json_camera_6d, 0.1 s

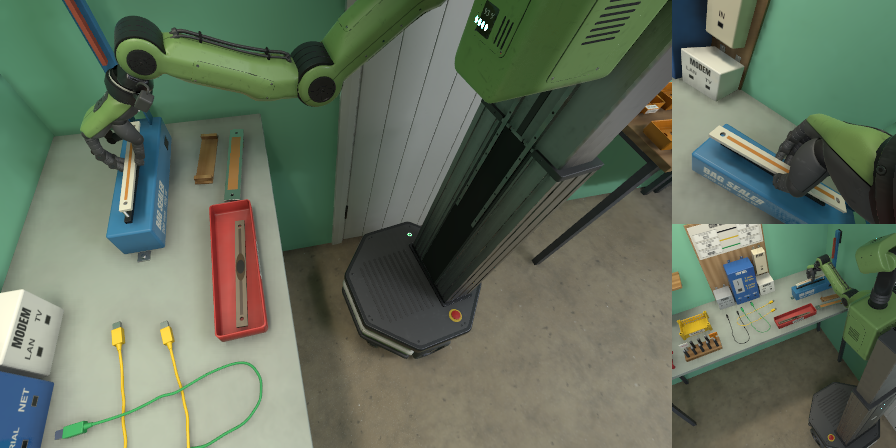R -395 -120 623, -3 58 81, -97 17 -15, 16, tips 15 31 124, 24 62 125, 6 62 125, -10 38 59. Base. Camera 1419, 4 -55 -84
{"arm": {"position": [-0.395, -0.120, 0.623], "rotation": [0.222, 0.795, -0.565, -0.975, 0.166, -0.150], "gripper": 0.016, "thumb": [0.015, 0.031, 0.124], "index": [0.024, 0.062, 0.125], "middle": [0.006, 0.062, 0.125], "ring": [-0.010, 0.038, 0.059]}, "base": [0.000, 0.000, 0.000]}

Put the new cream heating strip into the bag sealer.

{"arm": {"position": [-0.409, -0.119, 0.630], "rotation": [0.203, 0.796, -0.571, -0.979, 0.146, -0.145], "gripper": 0.001, "thumb": [0.015, 0.040, 0.122], "index": [0.023, 0.057, 0.124], "middle": [0.006, 0.057, 0.123], "ring": [-0.010, 0.038, 0.059]}, "base": [0.000, 0.000, 0.000]}
